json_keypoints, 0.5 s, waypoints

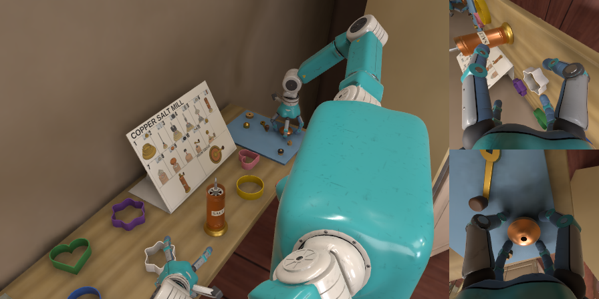R 260 -597 846, 0 0 -100, -99 -16 -1, 64, tips 0 -38 123, 39 0 123, 0 39 123, -39 0 123. L 338 145 909, 28 -77 -58, -66 28 -69, 105, tips 0 46 122, 73 0 123, 0 -73 123, -51 0 123. Base. Camera 56 627 1697, 28 -74 -62, -93 -36 1
{"right": {"points": [259.8, -597.6, 965.8, 301.9, -590.4, 846.1, 218.8, -604.1, 845.6], "thumb": [0.0, -38.3, 123.3], "index": [39.1, 0.0, 123.1], "middle": [0.0, 39.3, 123.4], "ring": [-39.3, 0.0, 123.4]}, "left": {"points": [304.4, 237.0, 978.7, 296.4, 162.7, 865.7, 379.5, 127.4, 952.8], "thumb": [0.0, 46.1, 121.9], "index": [72.8, 0.0, 123.1], "middle": [0.0, -72.8, 123.1], "ring": [-51.4, 0.0, 122.9]}, "base": [0.0, 0.0, 0.000]}

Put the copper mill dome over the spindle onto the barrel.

{"right": {"points": [259.5, -597.3, 966.4, 287.5, -592.4, 846.6, 232.8, -601.4, 846.2], "thumb": [0.0, -28.8, 123.3], "index": [30.1, 0.0, 123.1], "middle": [0.0, 29.2, 123.4], "ring": [-29.3, 0.0, 123.5]}, "left": {"points": [304.9, 236.9, 978.7, 296.6, 162.9, 865.5, 380.0, 127.0, 952.9], "ring": [-51.7, 0.0, 122.9]}}
